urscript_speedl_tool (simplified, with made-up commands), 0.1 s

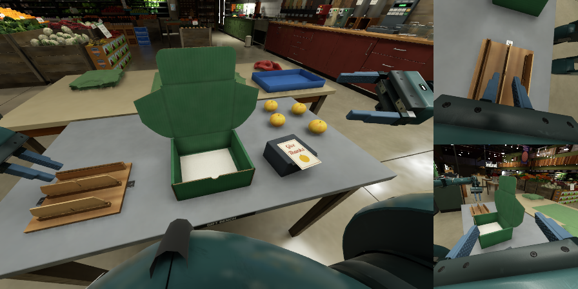R 296 140 311, -96 7 26, 23 -29 93, 110. L -418 300 220, 56 82 13, 23 0 -97, 26. Base. Head -13 43. Camera 415, 0 69 73, 100 0 0

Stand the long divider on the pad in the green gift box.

right: speedl(in_tool([0.000, 0.000, 0.000, 0.00, 0.00, 0.00]), a=5)
right: rq_move(0)
left: speedl(in_tool([-0.006, 0.002, 0.093, 0.00, 0.00, 0.00]), a=5)
left: rq_move(194)
set_base([0.000, 0.000, 0.00])
set_head([0.00, 0.00])
